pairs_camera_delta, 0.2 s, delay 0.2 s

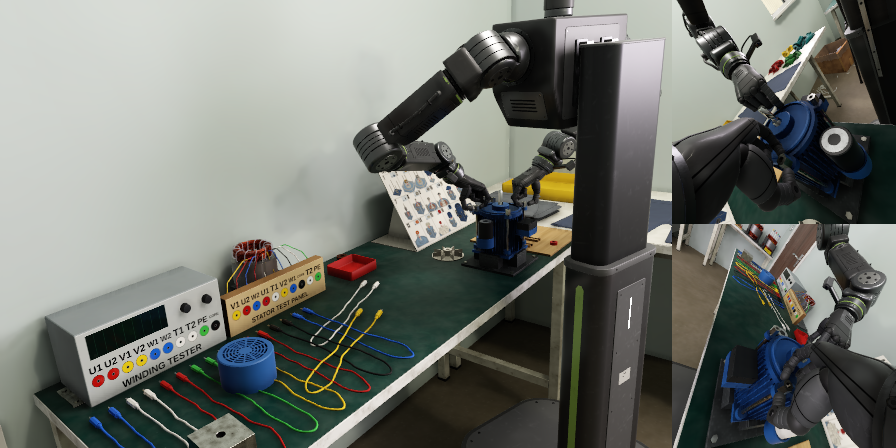R 541 -50 1577, -2 96 28, -98 4 -21, 9, tips 15 24 90, 18 54 92, 6 38 52, -9 35 47, -18 35 43. L 405 -40 1581, 16 94 31, -96 22 -16, 9, tips 15 -24 90, 15 -53 92, 5 -37 53, -8 -34 48, -18 -35 43. Base. Camera 627, -8 -95 -29

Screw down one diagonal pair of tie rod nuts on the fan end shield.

R: position x=-2 y=-2 z=+0 rotation rx=-4.2 ry=-49.5 rz=-15.1 grip=+1 thumb thumb_x=+0 thumb_y=+0 thumb_z=+0 index index_x=-2 index_y=+1 index_z=+0 middle middle_x=+0 middle_y=-1 middle_z=+5 ring ring_x=+0 ring_y=-1 ring_z=+5 little little_x=+0 little_y=-1 little_z=+3 | L: position x=-1 y=+0 z=-1 rotation rx=-3.5 ry=-49.7 rz=-15.9 grip=+1 thumb thumb_x=+0 thumb_y=+0 thumb_z=+0 index index_x=-1 index_y=-2 index_z=+0 middle middle_x=+0 middle_y=+1 middle_z=+3 ring ring_x=+0 ring_y=+0 ring_z=+2 little little_x=+0 little_y=+1 little_z=+2 | base forward=+0 left=+0 turn_left=+0.0
